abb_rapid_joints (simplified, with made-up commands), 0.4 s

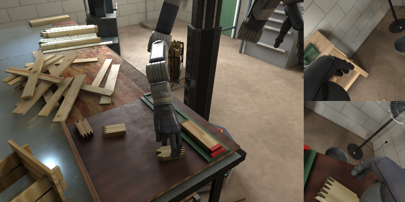R joints 49 30 -39 65 29 -54 -19, 568 -378 70, 0 -1 -100, 100 1 0, 72, tips 15 3 125, 24 90 125, 6 90 126, -10 40 66, -21 39 59. L joints -45 43 20 98 -29 -102 10, 509 12 324, 0 0 -100, -100 0 0, 96, tips 15 12 123, 21 -106 124, 4 -106 125, -13 -107 122, -28 -104 102. Torso joints 709. Base. Camera 1075 -525 599, -82 14 -56, 19 98 -3
T_ROB_R: MoveAbsJ [49.4,30.1,-39.0,65.2,29.4,-53.9,-19.2], v10, fine, tool0;
T_ROB_R: g_MoveTo 72.1;
T_ROB_R: Set_thumb [14.8,3.1,124.7];
T_ROB_R: Set_index [24.0,90.3,125.4];
T_ROB_R: Set_middle [6.2,90.1,125.6];
T_ROB_R: Set_ring [-9.8,40.1,66.0];
T_ROB_R: Set_little [-21.0,39.2,59.3];
T_ROB_L: MoveAbsJ [-45.1,43.1,20.0,98.4,-29.5,-101.7,10.0], v10, fine, tool0;
T_ROB_L: g_MoveTo 96.0;
T_ROB_L: Set_thumb [15.0,12.0,123.1];
T_ROB_L: Set_index [21.1,-105.6,124.2];
T_ROB_L: Set_middle [4.0,-106.2,125.3];
T_ROB_L: Set_ring [-12.6,-106.9,121.5];
T_ROB_L: Set_little [-28.2,-104.4,102.2];
Set_torso [709.1];
Set_base [0.0,0.0,0.0];

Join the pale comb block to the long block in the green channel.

T_ROB_R: MoveAbsJ [49.0,29.5,-38.7,61.8,30.8,-50.5,-21.3], v60, fine, tool0;
T_ROB_R: g_MoveTo 59.4;
T_ROB_R: Set_thumb [14.9,8.8,124.7];
T_ROB_R: Set_index [24.0,81.6,125.4];
T_ROB_R: Set_middle [6.2,81.5,125.6];
T_ROB_R: Set_ring [-9.9,40.0,65.9];
T_ROB_R: Set_little [-21.4,39.2,58.7];
Set_base [0.0,0.2,0.0];
